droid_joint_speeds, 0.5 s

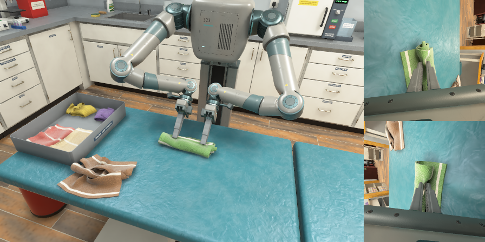R joints 64 24 -118 128 2 -101 25, 507 -84 31, 76 0 -65, -65 0 -76, 8. L joints 53 24 -104 126 -2 -101 12, 509 54 31, 75 -1 -66, 66 0 75, 11. Torso joints 697. Base. Camera 1355 207 724, -79 -24 -56, -31 95 3

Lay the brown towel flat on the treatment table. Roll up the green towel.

[0.02, 0.02, 0.05, 0.01, 0.12, 0.05, -0.02, 0.82, 0.02, 0.00, 0.06, 0.01, 0.14, 0.01, -0.03, 0.81, 0.000, 0.000, 0.000, 0.000]
